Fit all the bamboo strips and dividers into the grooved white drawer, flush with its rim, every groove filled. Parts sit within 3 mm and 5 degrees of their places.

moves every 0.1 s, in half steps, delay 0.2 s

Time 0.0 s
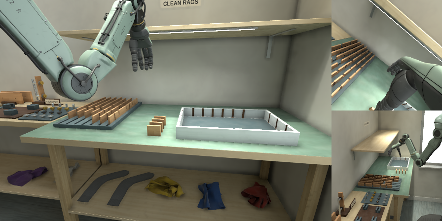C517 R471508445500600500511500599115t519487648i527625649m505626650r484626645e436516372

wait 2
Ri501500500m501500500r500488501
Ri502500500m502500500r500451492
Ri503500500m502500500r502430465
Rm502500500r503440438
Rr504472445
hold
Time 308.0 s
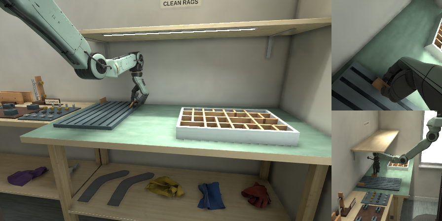C517 R450563506445583508582556490004t520542648i530566650m508564649r487548574e428506420

Rr500497499
Rr500497499
hold
Rt502514496
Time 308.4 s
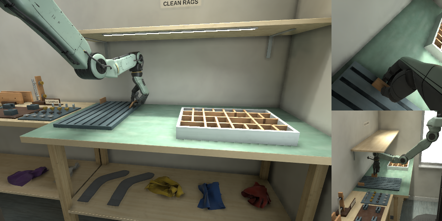C517 R450563506445583508582556490004t519542648i531565650m508564649r487546572e428506420

Rr500500499
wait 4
Rt501505499i499498499m500498499r500503508
Rt501511497i499495498m500496498r500504505
Rt502516495i498492497m500493497r500503501
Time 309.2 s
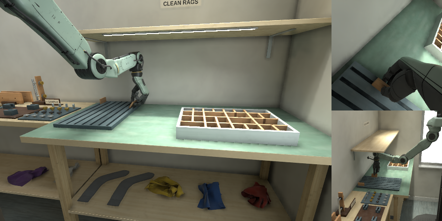C517 R450563506445583508582556490004t519542648i531565650m508564649r487545571e428506420

Rr500500497
Rr500500497
Rr500501497
Rr500498499
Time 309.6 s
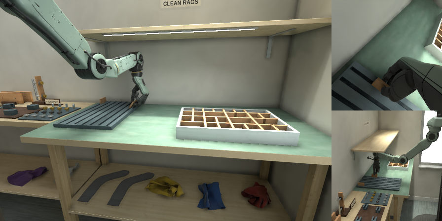C517 R450563506445583508582556490004t520542648i530565650m509565650r487548574e428506420

Rr500497499
Rr500497499
hold
hold
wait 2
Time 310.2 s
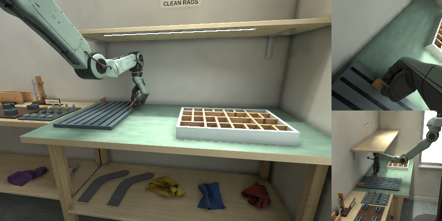C517 R450563506445583508582556490004t520542648i530565650m509565650r487546571e428506420

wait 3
R502496500
R506492500
R508490498
R508486498
R504470498
R506454498
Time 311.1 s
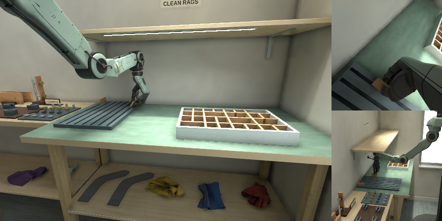C517 R451561506445583508582556490004t520542648i530565650m509565650r487546571e428506420

R528448495498500498500
R554452488498500494500
R583470481496498490500
R605490476494498488500
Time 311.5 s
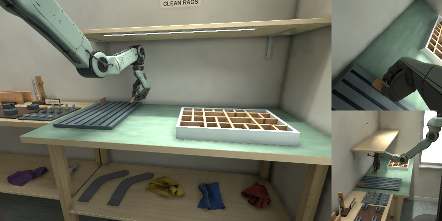C517 R455553506446584508583555489004t520542648i530565650m509565650r487546571e430504421

R613496472496498488500
R613498468497498486500
R611498464497500484500
R610500462497500484500
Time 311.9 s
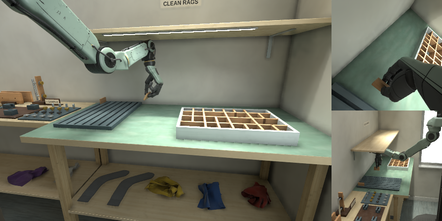C517 R477549500452588505587548489004t520542648i530565650m509565650r487546571e439500421

R608500460497498484500
R608498456497498484500
R606500452497500484500
R604500448497500484500
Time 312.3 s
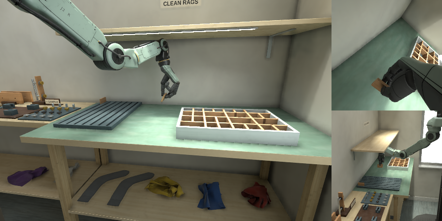C517 R502549492462593501592538489004t520542648i530565650m509565650r487546571e448497419

R602498446497498486500
R600498444497498486500
R600500440497500484500
R597500436497500484500
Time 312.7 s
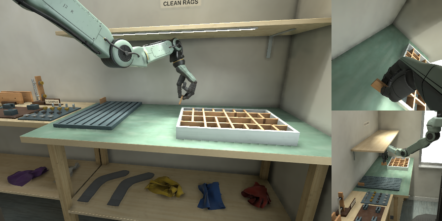C517 R526549480472596498596527489004t520542648i530565650m509565650r487546571e457495414

R595500434497500484500
R593500431497498484500
R591500427497498484500
R587498427497500484500
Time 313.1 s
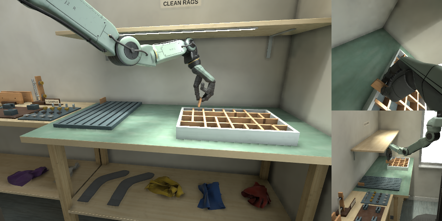C517 R548549465483598495598516488004t520542648i530565650m509565650r487546571e465493409

R581498427497500486500
R573500433499498486500
R562502440498498488500
R548502450498500490500
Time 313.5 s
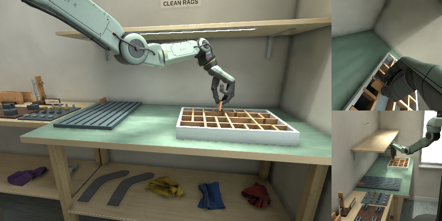C517 R568549449494599492599506489004t520542648i530565650m509565650r487546571e472492401

R537502465498500492500
R523506477
R513502486
R504500496500500498500
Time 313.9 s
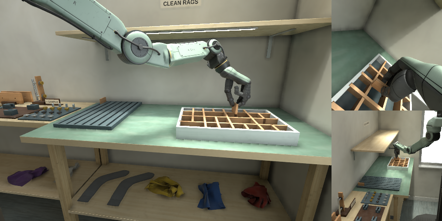C517 R580549437501600491599498490004t520542648i530565650m509565650r487546571e476491396

hold
hold
R498500502
hold
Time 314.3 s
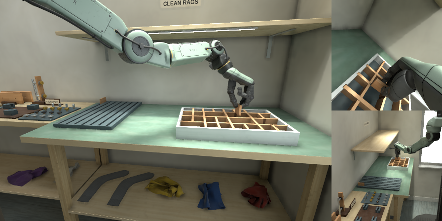C517 R582550436502600491599497490004t520542648i530565650m509565650r487546571e476491395

hold
R498500502
hold
hold
hold
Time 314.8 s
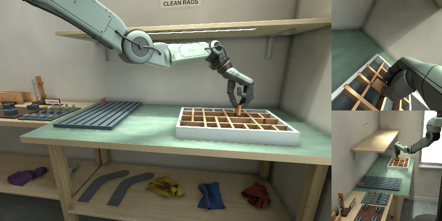C517 R582550436502600491599497490004t520542648i530565650m509565650r487546571e476491395

R500494500
R500490500
R500494498500502498500
R500498498502502498500
R500500498502502498500
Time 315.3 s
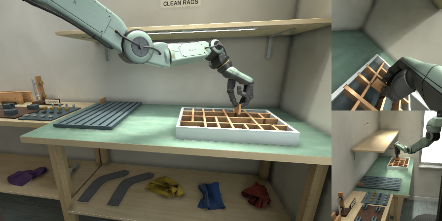C517 R582548436502600491599497490004t520542648i530565650m509565650r487546571e476491395

R502500498502502498500
hold
hold
hold
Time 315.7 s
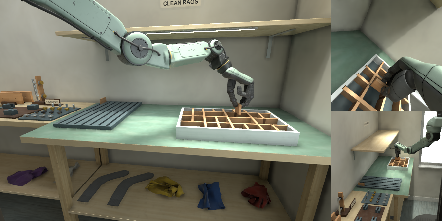C517 R582549436503600492599496488004t520542648i530565650m509565650r487546571e476492395

hold
hold
R500498500
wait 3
R500502500500502500500
R500504500
R500506500
R498508500
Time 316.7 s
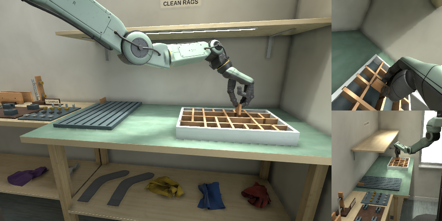C517 R582549436503600492599496487004t520542648i530565650m509565650r487546571e476492395

R498508500
R500508500
R500504502
R500502502
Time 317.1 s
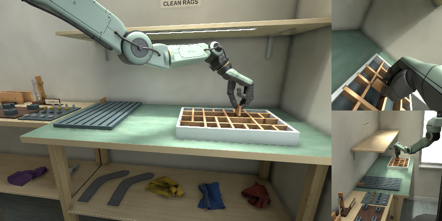C517 R582551436503600492599496487004t520542648i530565650m509565650r487546571e476492395

R500502500504500498500
R498504496510500498500
R498506494510500498500
R500508494508500498500
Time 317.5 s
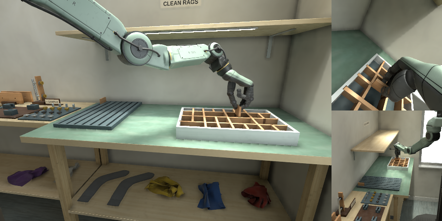C517 R582551436504600494599495487004t520542648i530565650m509565650r487546571e475493395

R500504496506500500500
R500500498
hold
hold
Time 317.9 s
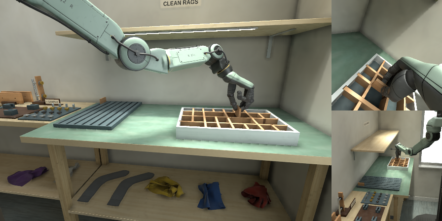C517 R582552435504600500599496487004t520542648i530565650m509565650r487546571e474496392

hold
R498510500
R498520500500498498500
R498526500
R498526500500498500500
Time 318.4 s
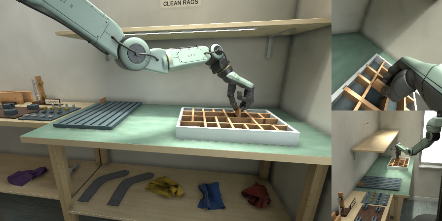C517 R582553435504600500599496487004t520542648i530565650m509565650r487546571e474496392

R500524500
R500522500
R500518500
R500512500
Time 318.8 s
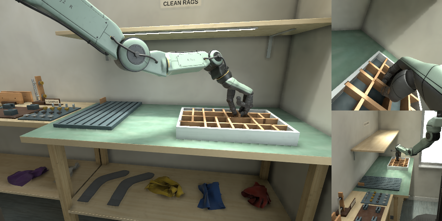C517 R582559435505600500599495489004t520542648i530565650m509565650r487546571e474497391

R500506500
hold
hold
Rt501508498i499496499m500496499
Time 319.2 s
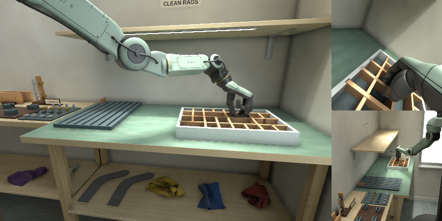C517 R582562435505600500599495488004t520542648i530565650m509565650r487546571e474496391

R498498500t501500500i500499500m500499500
Rt500499500i500501500m500501500
hold
R500498500t500500499i500501499m500501499
Rt500499500i500501500m500501500
R500494500t500496500i500504500m500504500
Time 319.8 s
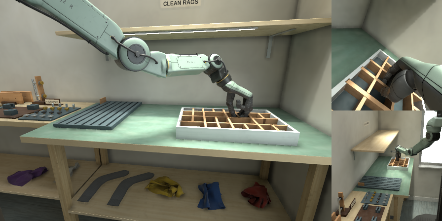C517 R582562435505600500599495488007t520540649i530567650m509566650r487546571e474497391

R500488500
R500468500t500498500i500505500m500505500r500501503
R500450500m499504500r500501505
R500450500t500502500r500501506
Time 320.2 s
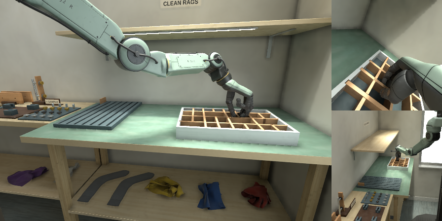C517 R582560435505600500599495488014t520537648i530570650m509570650r487546571e474497391

R498464500r500502505
R500482500r500502504
hold
hold
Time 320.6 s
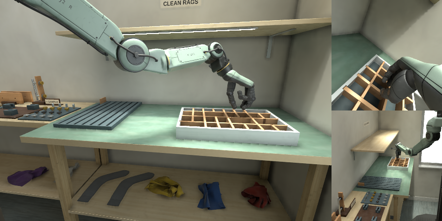C517 R582550435505600500599495488016t520538648i530573650m508573650r487548578e473497391

hold
R500498500
Re500510500
Re500518500
Re500522500
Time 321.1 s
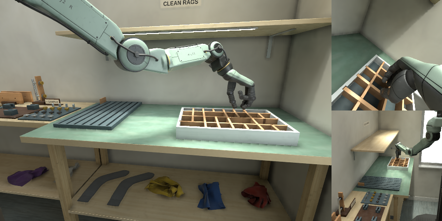C517 R582550435505600500599495488016t520538648i530573650m508573650r487549579e474497391

Re502522502
R498498500e502526502
Re504528502
Re504530502
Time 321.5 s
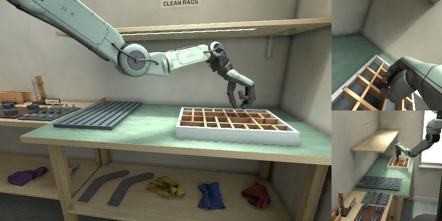C517 R582550435505600500599495488016t520538648i530573650m508573650r487549579e474502391

Re506530504
Re506530504
Re506528504
Re506526504
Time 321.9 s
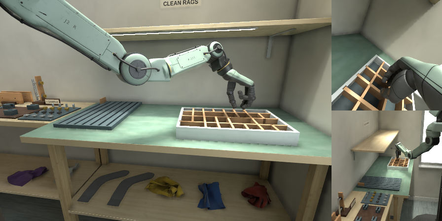C517 R582550435505600500599495488016t520538648i530573650m508573650r487549579e474509392

Re508526504
Re508528504
Re508528504
Re508526504
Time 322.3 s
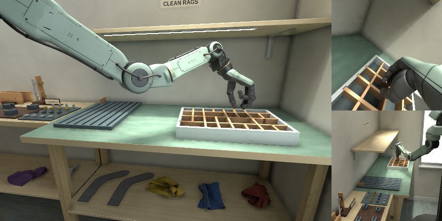C517 R582550435505600500599495488016t520538648i530573650m508573650r487549579e476515392

Re508524504
R500500500e508524504
Re508524504
Re508520504
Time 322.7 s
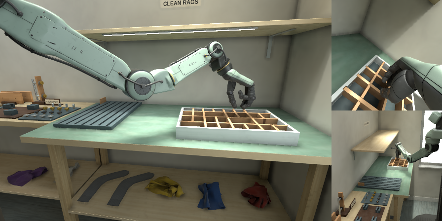C517 R582550435505600500599495488016t520538648i530573650m508573650r487549579e477521393

Re506512504
R500500500
Re502504502
hold
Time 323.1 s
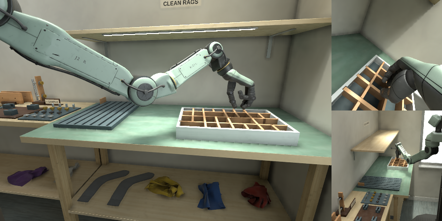C517 R582550435505600500599495489016t520538648i530573650m508573650r487549579e479526394

hold
hold
hold
R489502516500494500500
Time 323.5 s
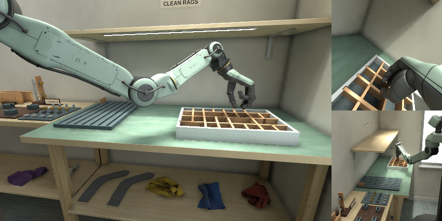C517 R582550435505600500599495489016t520538648i530573650m508573650r487549579e479526394

R477502537500486500500
R462500561498476498500
R451498578498468498500
R442500594498460498500
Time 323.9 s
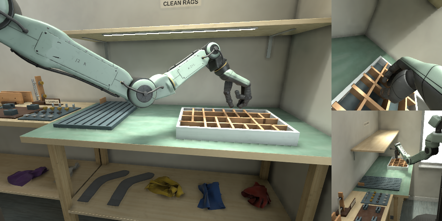C517 R578550441505600500600495496016t520538648i530573650m508573650r487549579e478527395

R436500604498456498500
R430502605498456498500
R428500603500454498500
R424500599500452498500
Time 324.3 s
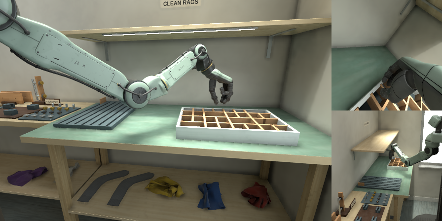C517 R565550462507600500596493527016t520538648i530573650m508573650r487549579e471530401

R422500595500452496500
R418500593500452496500
R412500591500452498500
R409500587502452498500
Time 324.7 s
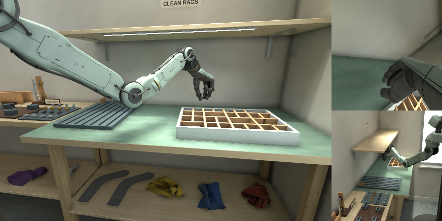C517 R548550484510600501580491560016t520538648i530573650m508573650r487549579e465531407

R407500583502450498500
R405502576502448498500
R401500574502448498500
R397500568502448498500
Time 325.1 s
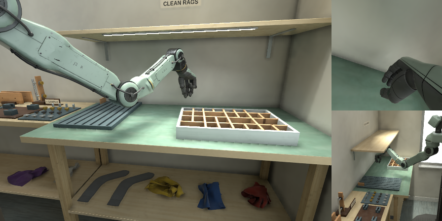C517 R528550504511599505551490585016t520538648i530573650m508573650r487549579e459532413

R393500564502448498500
R390502560502448498500
R390500554504448498500
R386500548504448500500
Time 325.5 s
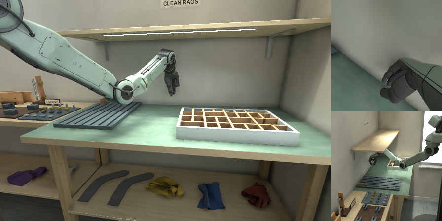C517 R504550520511599511513488598016t520538648i530573650m508573650r487549579e454531418

R384500542502450500500
R382500538504450500500
R378500539504448500500m501506501
R374502537502448500500m501509502
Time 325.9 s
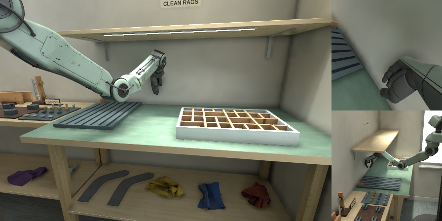C517 R479550529507598517474486596013t520538648i530573650m508567649r487549579e448530423

R371502533500448500500m501512502
R369502529500450500500m500511502r500501502
R371502525498450500500m500508501r499502504
R371502519498450500500m500501500
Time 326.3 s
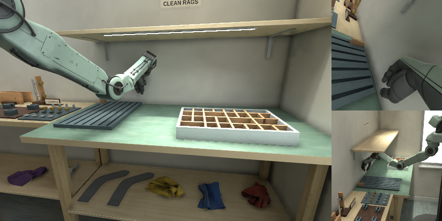C517 R452550535501597523440482578016t520538649i530573650m509574650r487546576e441528428

R373500513498450500500m500496500r499503505
R376502505498452500500
R378500499500454500500r500501502
R382500494500456502500r501500500
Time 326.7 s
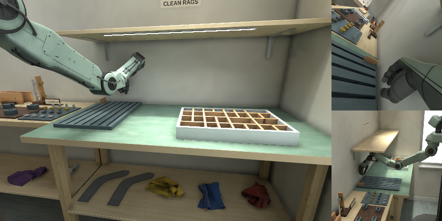C517 R423551538493597523415482550017t520538648i530573650m508576650r486549580e432524434

R392500492500460502500r501499499
R408506493502466502500
R426512495502474502500
R456522496500484502500
